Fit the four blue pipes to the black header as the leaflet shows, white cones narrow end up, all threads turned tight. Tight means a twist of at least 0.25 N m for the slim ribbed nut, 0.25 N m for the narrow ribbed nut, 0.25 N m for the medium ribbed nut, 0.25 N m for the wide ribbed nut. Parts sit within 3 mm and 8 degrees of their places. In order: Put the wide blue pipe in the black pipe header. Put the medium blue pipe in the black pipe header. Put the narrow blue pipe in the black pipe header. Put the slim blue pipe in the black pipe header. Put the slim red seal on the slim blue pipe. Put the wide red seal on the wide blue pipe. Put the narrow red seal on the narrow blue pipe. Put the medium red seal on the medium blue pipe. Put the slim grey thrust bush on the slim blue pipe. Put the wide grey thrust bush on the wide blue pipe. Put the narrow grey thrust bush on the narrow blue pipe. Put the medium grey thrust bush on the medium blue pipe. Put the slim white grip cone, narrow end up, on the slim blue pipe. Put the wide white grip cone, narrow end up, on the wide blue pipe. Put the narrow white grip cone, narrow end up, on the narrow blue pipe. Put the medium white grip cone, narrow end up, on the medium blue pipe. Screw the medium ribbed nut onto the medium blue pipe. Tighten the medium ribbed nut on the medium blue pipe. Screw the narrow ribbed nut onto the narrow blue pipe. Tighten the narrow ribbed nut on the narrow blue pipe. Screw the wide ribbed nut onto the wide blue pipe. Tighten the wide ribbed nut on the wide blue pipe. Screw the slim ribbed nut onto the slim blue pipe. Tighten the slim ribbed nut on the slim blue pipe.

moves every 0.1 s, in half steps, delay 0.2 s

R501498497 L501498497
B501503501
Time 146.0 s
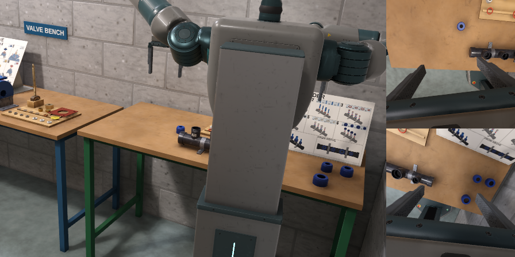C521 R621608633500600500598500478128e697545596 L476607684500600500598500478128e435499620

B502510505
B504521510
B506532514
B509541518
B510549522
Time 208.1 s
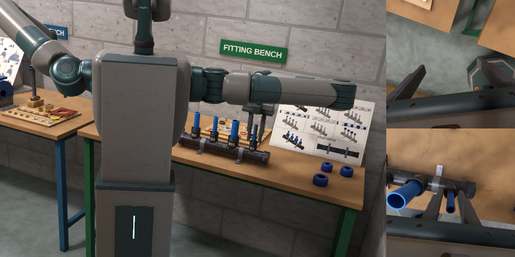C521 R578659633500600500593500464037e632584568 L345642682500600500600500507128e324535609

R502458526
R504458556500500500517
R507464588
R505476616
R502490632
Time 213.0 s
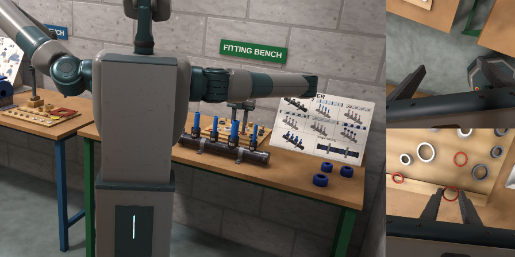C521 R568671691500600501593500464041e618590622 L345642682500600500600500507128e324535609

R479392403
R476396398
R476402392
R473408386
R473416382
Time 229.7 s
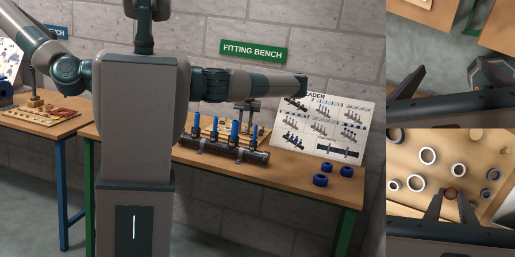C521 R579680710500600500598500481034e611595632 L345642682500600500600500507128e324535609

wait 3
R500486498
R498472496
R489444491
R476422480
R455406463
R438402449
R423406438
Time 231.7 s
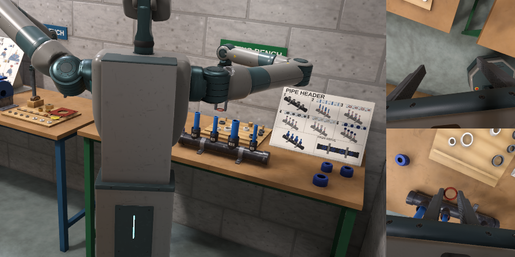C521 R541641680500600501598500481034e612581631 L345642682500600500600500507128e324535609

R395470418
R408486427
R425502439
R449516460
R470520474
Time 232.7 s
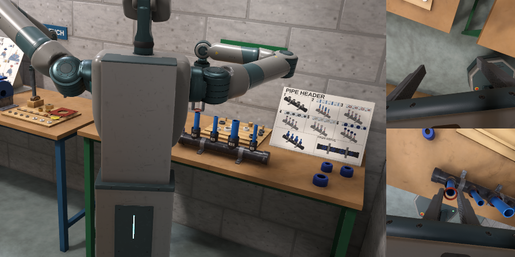C521 R516638660500600500598500481034e600576645 L345642682500600500600500507128e324535609

R502502500
R502508500
R502512500
R502516498
R502518498
R500524498e498506502
R500536498e500516502
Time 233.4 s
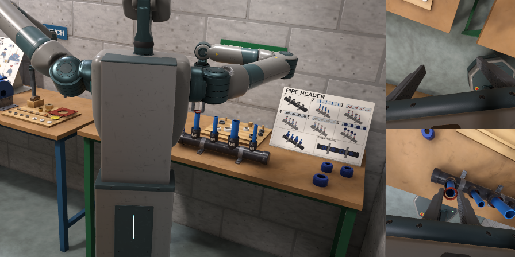C521 R516640660500600500598500481034e600577645 L345642682500600500600500507128e324535609

R500552498e500524502
R502568498
R502572498
R502564498
R502550498
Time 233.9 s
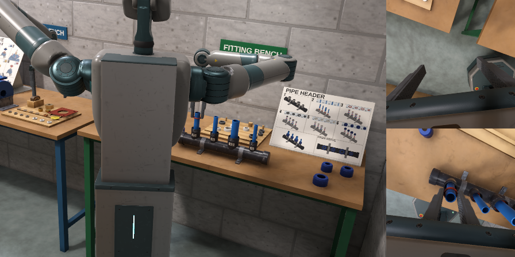C521 R516648660500600500598500481034e600581645 L345642682500600500600500507128e324535609

R500534498
R500522498
R500512498
hold
hold
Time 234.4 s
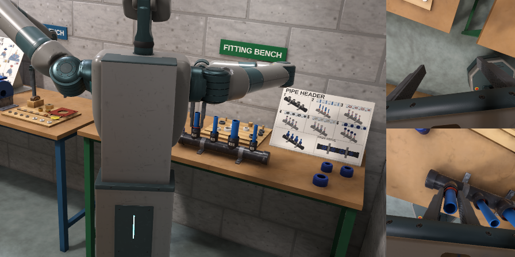C521 R516658660500600500598500481034e600587645 L345642682500600500600500507128e324535609

hold
hold
R500498498500500500512
hold
hold
hold
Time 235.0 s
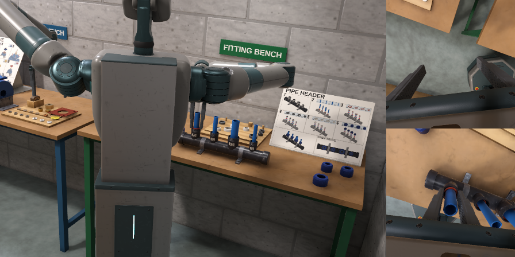C521 R516659660500600500598500481035e600587645 L345642682500600500600500507128e324535609

R502492498
R502480498500502500500
R505468510500508500500
R506456530500516500500
R515456559500526500487
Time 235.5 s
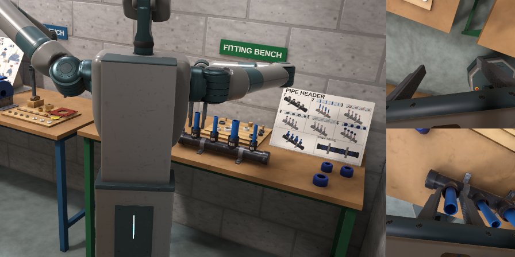C521 R516658660500600500598500480046e600587645 L345642682500600500600500507128e324535609

R527464590500534500500
R541480611500540500500e500490500
R553494622502544500500e502492498
R563504622502548500500
R575512617502550500500
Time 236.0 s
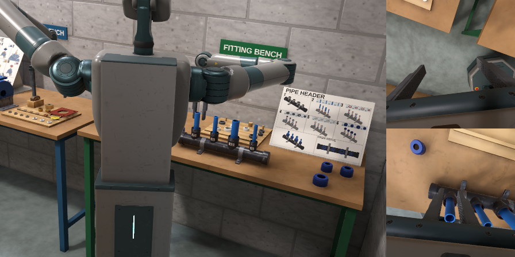C521 R521651675500600499592500461033e600583645 L345642682500600500600500507128e324535609

R585518610502554500500
R596526601502556500500
R603530590502560500500
R612534582502560498500
R618536569502562498500
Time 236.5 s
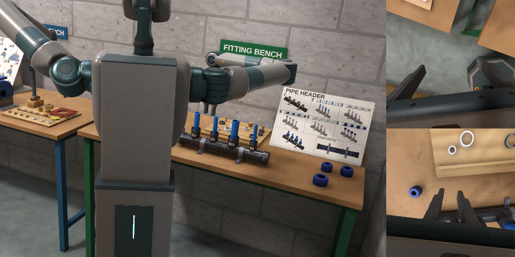C521 R534653696499600499575500434033e601584644 L345642682500600500600500507128e324535608

R625538557502562498500e518516479
R630538542502562500500e524512472
R633540530502560500500e524512472
R636540518502558498500
R637540506502556498500
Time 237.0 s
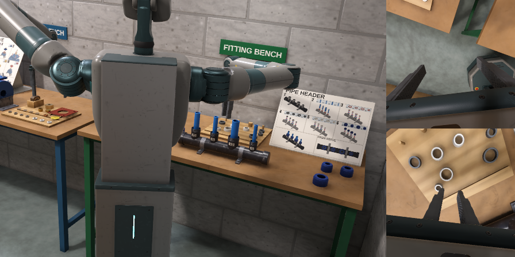C521 R557661711499600499541499409033e605588640 L345642682500600500600500507128e324535609

R634538496502554498500
R631536486502552498500
R619530479502548500500
R602526476502546500500
R578518476500540500500
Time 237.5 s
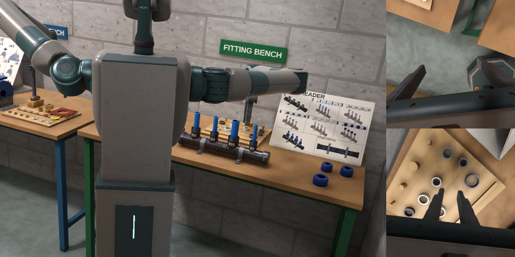C521 R584669713500600500503500400033e611590633 L345642682500600500600500507128e324535609

R555512482500536498500
R533506485500528498500
hold
hold
hold
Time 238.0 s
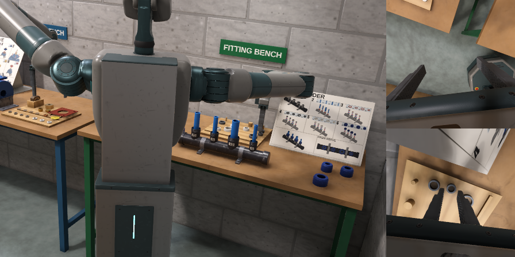C521 R599673709500600500476500403033e615592626 L345642682500600500600500507128e324535609

R500498498
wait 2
R498506498
R498514498
R500520498
R500522498
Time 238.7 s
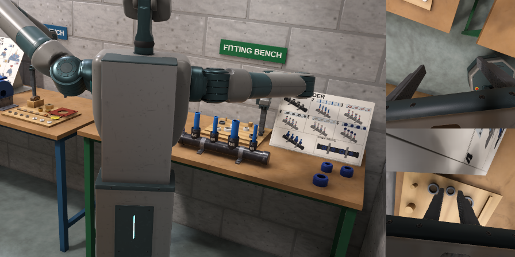C521 R600674709500600500472500404033e616592626 L345642682500600500600500507128e324535609

R500520498
R498514498
R498508498
hold
R500500498
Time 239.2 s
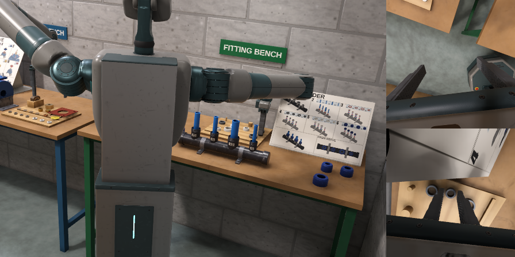C521 R600678709500600500472500404033e615594626 L345642682500600500600500507128e324535609

hold
R500498498500500500467
hold
hold
hold
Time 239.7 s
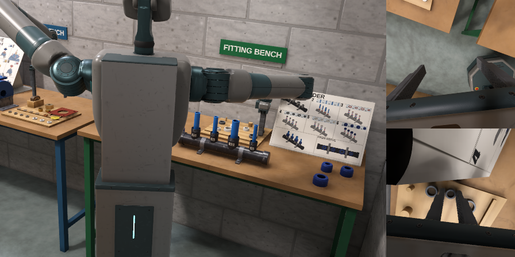C521 R600679709500600500472500404024e615594626 L345642682500600500600500507128e324535609

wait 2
R500486498
R498470496
R495444486500494500500
R492422471500488500500e516466477
R484408445500482500500
R476402424500478500500
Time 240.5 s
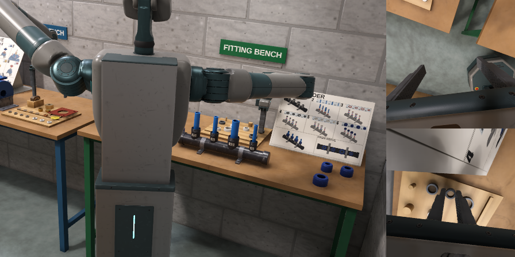C521 R600672707500600500475500403024e617591624 L345642682500600500600500507128e324535609

R473406404500474500500
R470412394498470502500
R467418388498468502500
R465424384498466502500
R463428380498464500500
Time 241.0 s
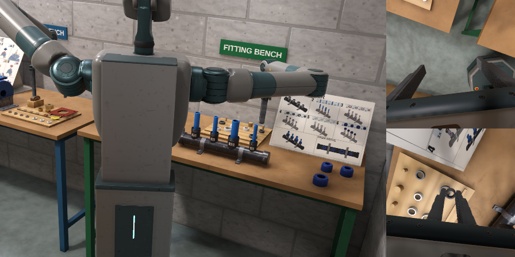C521 R595655692500600501490501400024e623586613 L345642682500600500600500507128e324535609

R463432376498462500500
R462438374498462500500
R462442372498462500500
R460448371498464500500
R460452371498464500500
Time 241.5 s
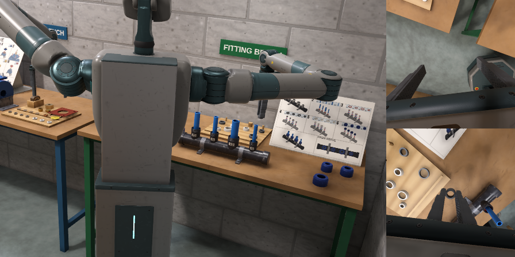C521 R589642669500600501515501401024e629584595 L345642682500600500600500507128e324535609

R460460371496466500500
R462470374496466500500
R465488388498468502500
R473504408498472502500
R481516437498474502500
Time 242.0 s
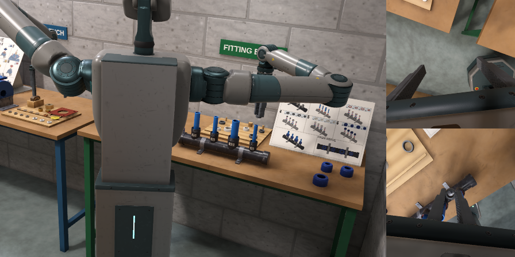C521 R581634644501600501538501408024e632583579 L345642682500600500600500507128e324535609

R487520463498478500500e500510480 Le500502504
hold
hold
R500502496
hold
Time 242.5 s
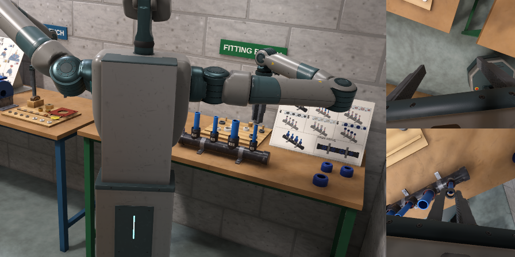C521 R578636633500600500552500415024e632585570 L345642682500600500600500507128e324535609

hold
hold
R500502498
R500506500
R500512498
R500514498
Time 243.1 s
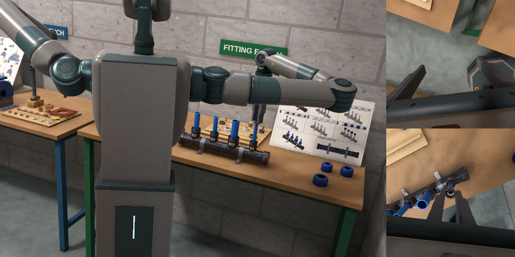C521 R578637633500600500552500415024e632585569 L345642682500600500600500507128e324535609

R500518498
R500522498
R500536498
R500552498
R500572498
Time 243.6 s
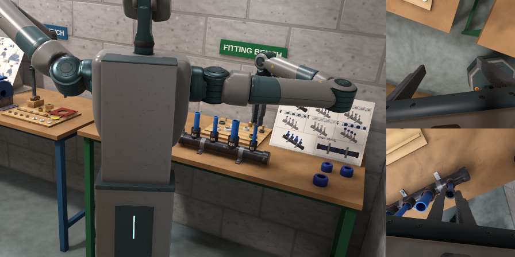C521 R578640633500600500553500415024e632585569 L345642682500600500600500507128e324535609

R500582498
R500574498
R498558498
R498536498
R498522498
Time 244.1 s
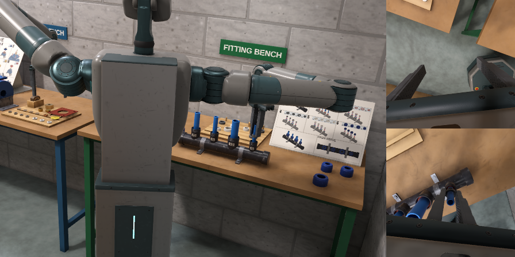C521 R579654633500600500552500415024e632585568 L345642682500600500600500507128e324535609

hold
hold
hold
hold
R500498498500500500513
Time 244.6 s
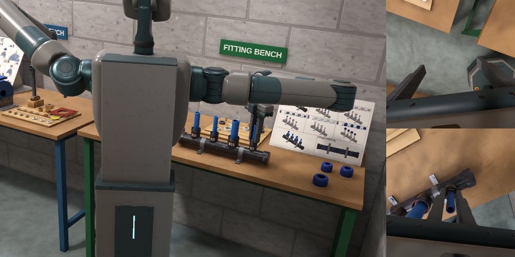C521 R578659633500600500552500415024e632585568 L345642682500600500600500507128e324535609

hold
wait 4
R500496498
R500486498
R504474500500498500500
R523462508500496500500
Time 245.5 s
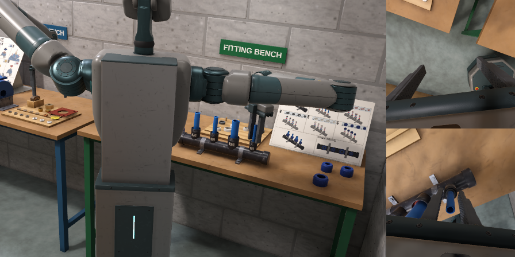C521 R578659633500600500552500415037e632585568 L345642682500600500600500507128e324535609

R546458521500494500517
R575466540500490500500
R597482561500488500500
R606500580500486500500
R603516594500486500500
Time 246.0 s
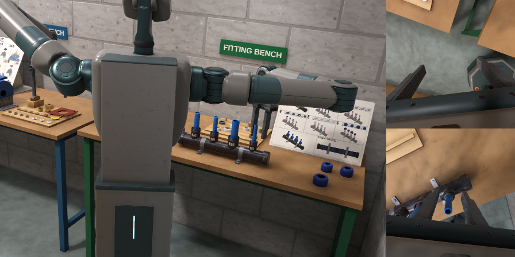C521 R584653636500600500555500416054e632585566 L345642682500600500600500507128e324535609

R589528610502486498500
R569538619502484498500
R544546627502484498500
R520550633502482498500
R494554635502482498500e476508636 Le502502506
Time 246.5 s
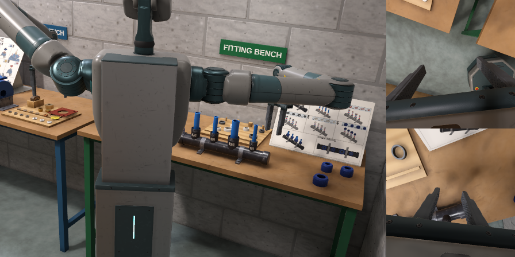C521 R604657658499600499564500423054e632585580 L345642682500600500600500507128e324535609

R472554632502484498500
R452550628502484498500
R437546619502484498500
R431540601502484498500
R434532581504486498500
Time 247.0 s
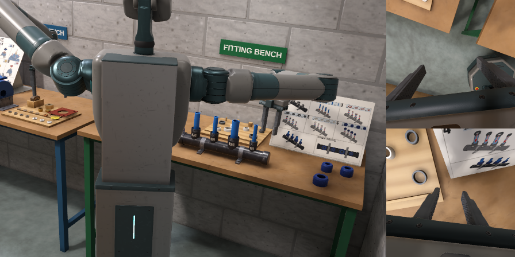C521 R602666682499600499571500430054e627587601 L345642682500600500600500507128e324535609

R448522556504488498500
R463514535502490500500
R477506520502494500500
hold
hold
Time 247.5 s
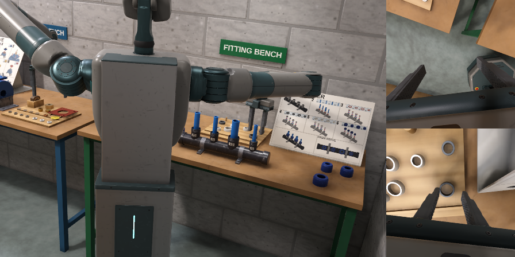C521 R591673698500600500578500437054e620589619 L345642682500600500600500507128e323535609

hold
hold
R500506496
R500514496
R500522496
R500524498
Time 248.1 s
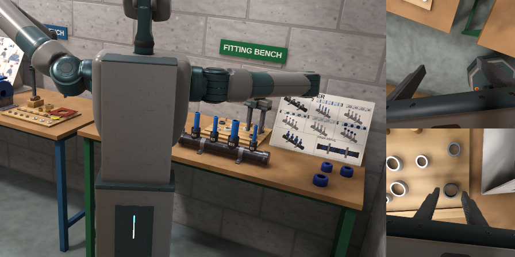C521 R589673699500600500579500438054e619590620 L345642682500600500600500507128e323535609

R500520498
R500514500
hold
hold
R500500498
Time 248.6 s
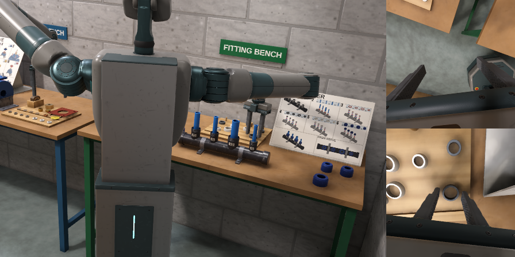C521 R589678699500600500579500438054e619591621 L345642682500600500600500507128e323535609

R500500498500500500460
R500498498500500500460
R500498498500500500460
hold
hold
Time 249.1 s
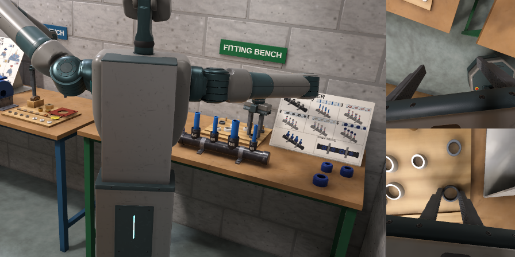C521 R589679699500600500579500438041e619591621 L345642682500600500600500507128e323535609

hold
R500486498
R498472496
R493446486e506476494
R486424473
R474408454
R463402435
R454404419
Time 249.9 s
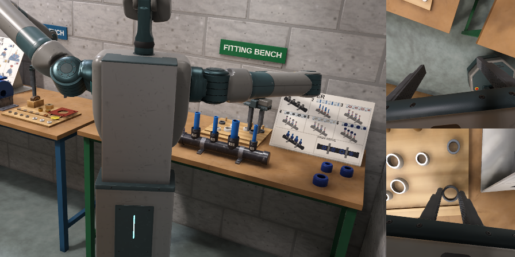C521 R588670697500600500579500438041e620589619 L345642682500600500600500507128e324535609

R447408410
R445414404
R442418398
R442424396
R440428394
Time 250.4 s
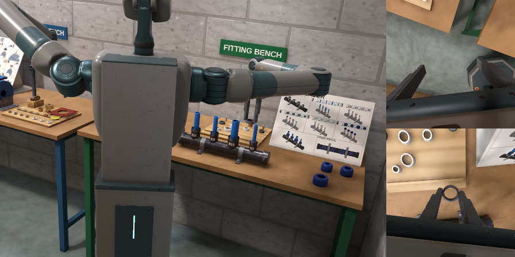C521 R579652681500600501579500438041e624584609 L345642682500600500600500507128e324535609

R440434390
R438438390
R437446388
R438456392e505486482
R445474404e503488488
